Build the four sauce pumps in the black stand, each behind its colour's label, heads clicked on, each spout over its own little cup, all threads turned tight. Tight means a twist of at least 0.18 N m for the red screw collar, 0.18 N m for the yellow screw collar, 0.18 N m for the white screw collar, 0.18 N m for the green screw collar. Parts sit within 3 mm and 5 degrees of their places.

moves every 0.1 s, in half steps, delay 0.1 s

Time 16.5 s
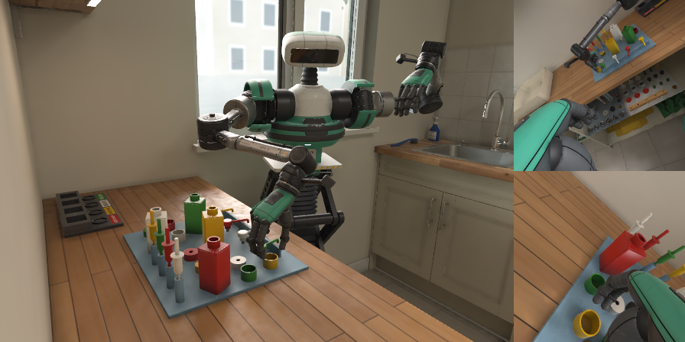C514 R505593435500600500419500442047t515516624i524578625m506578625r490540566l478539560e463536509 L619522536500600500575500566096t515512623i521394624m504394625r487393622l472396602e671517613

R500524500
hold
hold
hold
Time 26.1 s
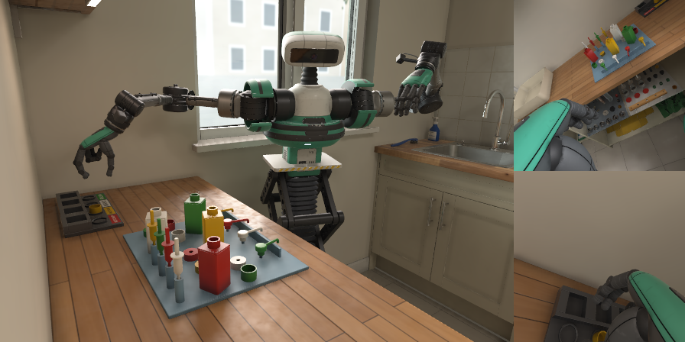C514 R382563492500600500405500470047t515516625i524578625m507578625r490540566l479539559e419516584 L619522537500600500575500566096t515512623i521394624m504394625r487393622l472396602e671517613

R544512490500464500500
R546512491500464500500
R546514491498464499500
R545516493500464497500
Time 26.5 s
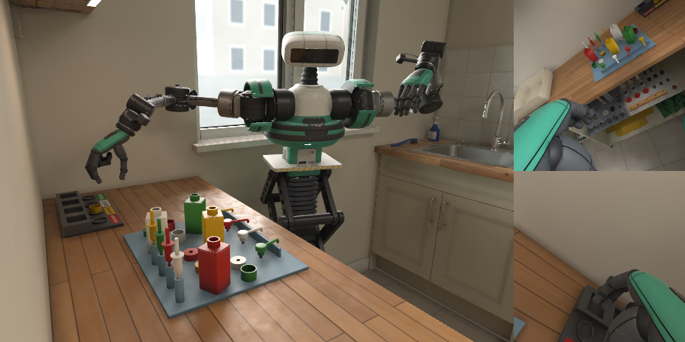C514 R392566490500600500416500446047t515516625i524578625m507578625r490540566l479539559e420516589 L619522537500600500575500566096t515512623i521394624m504394625r487393622l472396602e671517613

R545516493501462498500
R545516493500462500500
R545520493500464500500e503508517
R545520493500464500500
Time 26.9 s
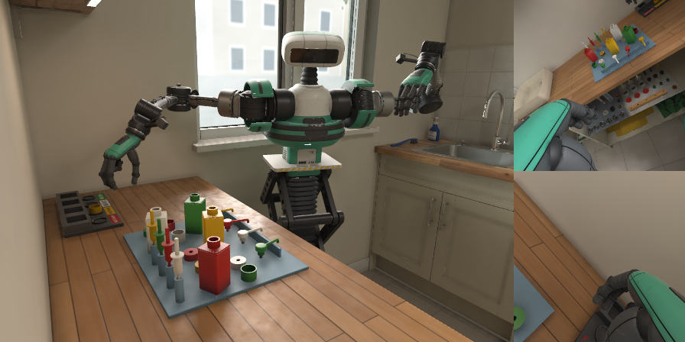C514 R402570488500600500435500424047t515516625i524578625m507578625r490540566l479539559e420516592 L619522537500600500575500566096t515512623i521394624m504394625r487393622l472396602e671517613

R545522493498464499500
R546524494498464499500
R549524494500464500500
R549524494500464500500
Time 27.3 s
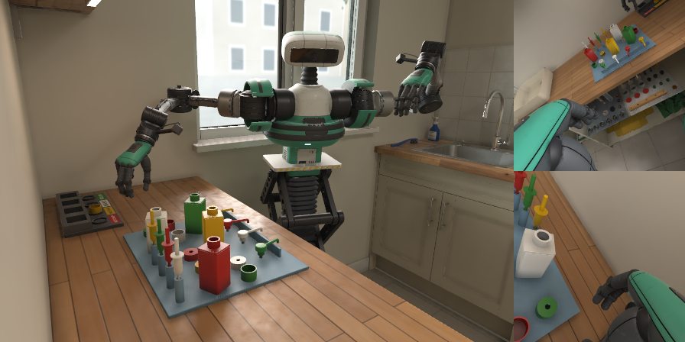C514 R412575487500600500458500409047t515516625i524578625m507578625r490540566l479539559e421517594 L619522537500600500575500566096t515512623i521394624m504394625r487393622l472396602e671517613

R549528494500462500500
R548532495500462500500e499508494
R550536497501464498500
R549538494501466498500
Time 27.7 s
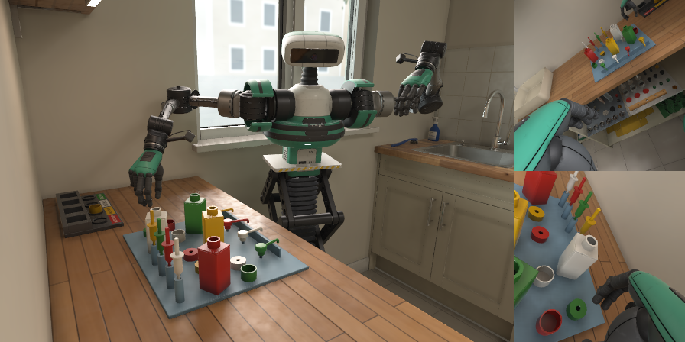C514 R423581486499600500484500401047t515516625i524578625m507578625r490540566l479539559e421517593 L619522537500600500575500566096t515512623i521394624m504394625r487393622l472396602e671517613

R542542496500476500500
R534544498498488499500
R520528500
hold
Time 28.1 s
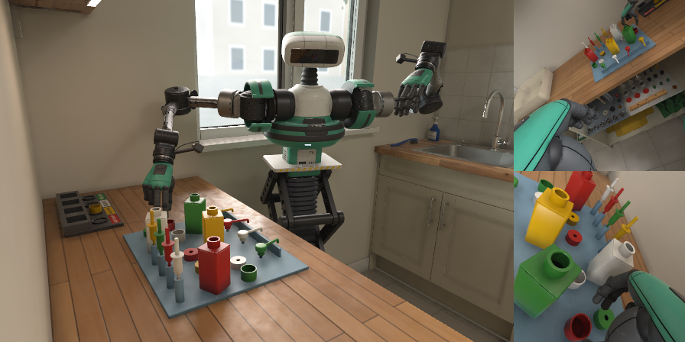C514 R432590485500600500500500400047t515516625i524578625m507578625r490540566l479539559e420518590 L619522536500600500575500566096t515512623i521394624m504394625r487393622l472396602e671517613

R500500500500500500500
hold
R499502502
R500516503
R501532506
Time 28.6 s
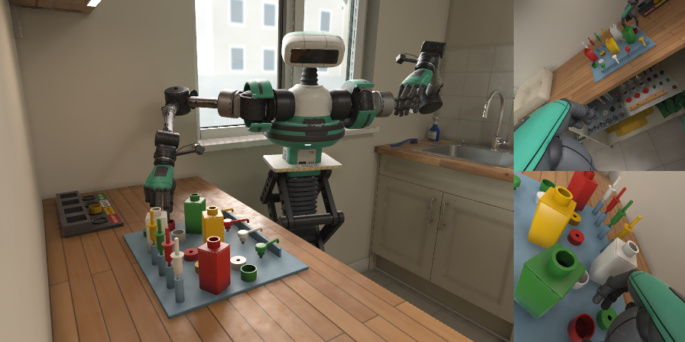C514 R432591485500600500500500400047t515516625i524578625m507578625r490540566l479539559e420518590 L619522537500600500575500566096t515512623i521394624m504394625r487393622l472396602e671517613

R502538504
R500532503502498501500
R500518500
hold
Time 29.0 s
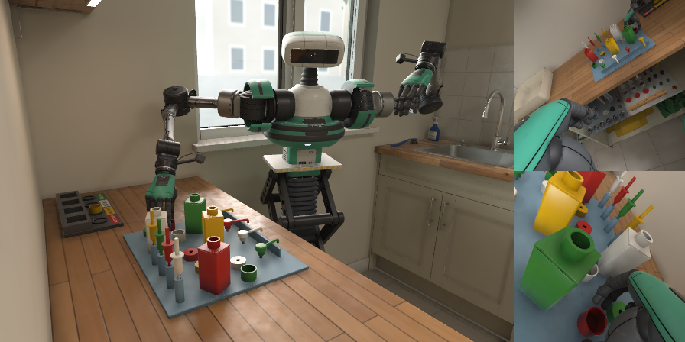C514 R432598486500600501500501400047t515516625i524578625m507578625r490540566l479539559e419518588 L619522537500600500575500566096t515512623i521394624m504394625r487393622l472396602e671517613

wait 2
Rt500506500i500494500m500494500
Rt500511500i500489500m500489500
Rt500503500i500499500m500499500
R497494500500502500500t500508498i500497499m500497499r500500498l500500499
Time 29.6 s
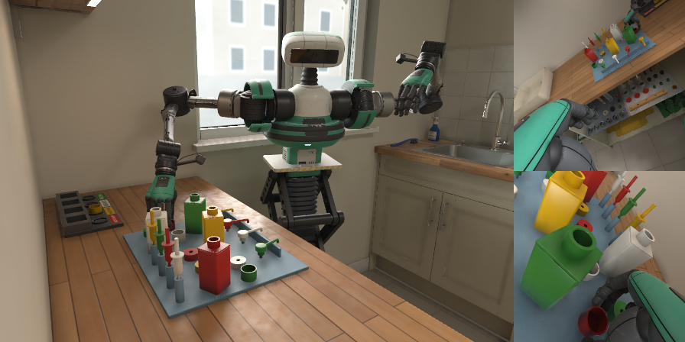C514 R432599486500600501500501400036t515521625i524572626m507572625r490540566l479539559e419518587 L619522537500600500575500566096t515512623i521394624m504394625r487393622l472396602e671517613

R485470504499500502500t500502499i500497499r499500500l500500501e503502520
R468446506499494502500t500507499i499494499m500494499r500500499l500500499e506500529
R439444515496484505500t501510498i499492499m500493499r500500497l501500497e508496536
R412454522496474509500t501513497l501501497e510504534
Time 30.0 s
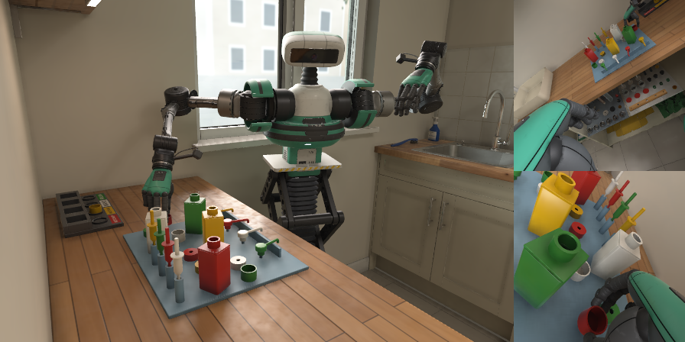C514 R428593486499600500502500400031t515524624i524570625m507570625r490540565l478539559e420518591 L619522536500600500575500566096t515512623i521394624m504394625r487393622l472396602e671517613

R396466523495468511500r500500497l501501497e507518528
R393480524496466512500r500500497l501501498e504530515
R392490523498466513500l500500498
R393500524497466515500m499494498r500500497l500500498
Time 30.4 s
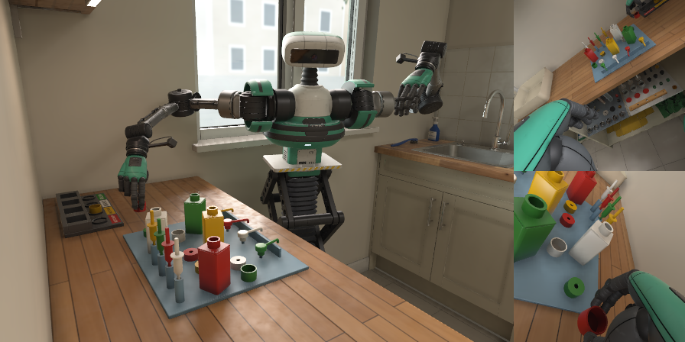C514 R407585491492600495523497403029t515525624i524569625m507569625r490540561l479540555e421522596 L619522537499600500575501566096t515512623i521394624m504394625r487393622l472396602e671517613

R395510525497468515500
R401522524499472514500r500501497l500501498
R423534518500480510500
R447540511501490506500
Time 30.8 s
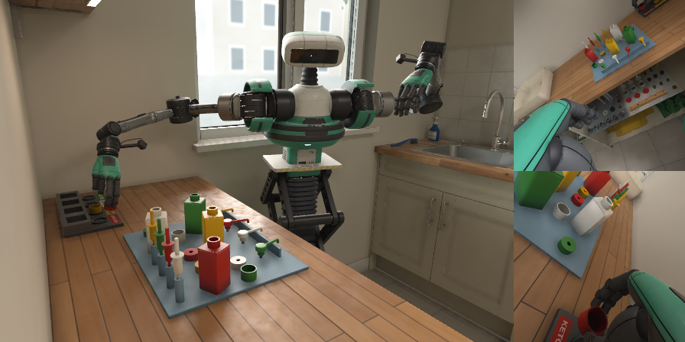C514 R384587496484598490545498411029t515525624i524569625m506569625r490540558l479540553e420528591 L619522537499600500575501566096t515512623i521394624m504394625r487393622l472396602e671517613

R474528506r500501499l500501499
hold
hold
R500498500r499501499
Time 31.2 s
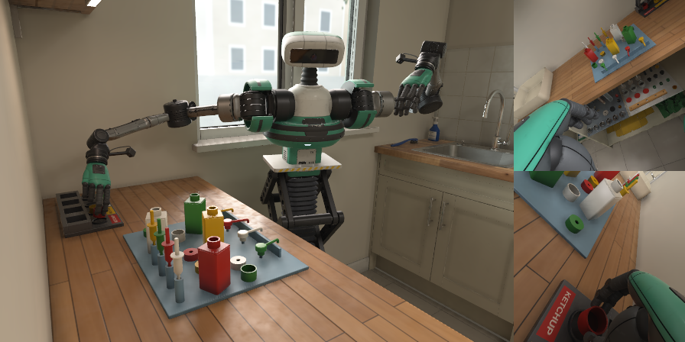C514 R377593497483598489550499413029t515525624i524569625m506569625r490542556l478542551e420530587 L619522536500600500575500566096t515512623i521394624m504394625r487393622l472396602e671517613

hold
R498502499499500502500
R497510500495498504500
R494518501490496503500
